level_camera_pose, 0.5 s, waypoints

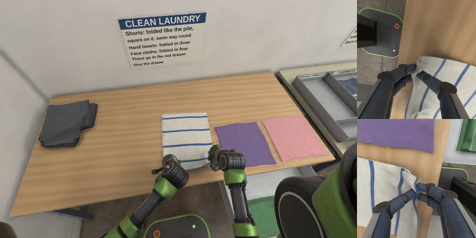R 174 833 310, -1 100 5, 33 5 -94, 0, tips 0 -8 142, 12 8 144, -12 8 144. L -35 831 263, -2 100 5, -30 -5 95, 0, tips 0 7 144, 12 -8 146, -12 -9 146. Base. Head -10 55. Camera 1712, 0 82 57, 100 0 0
R544708328499600505533505406000t500500500i500500500m500500500 L491708316498600505470495595000t500500500i500500500m500500500 B500500500 E500500

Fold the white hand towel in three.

R545721317500600500533500406000t500517491i500488495m500486494 L493721305500600500470500595000t500477486i500519491m500519491 E500501
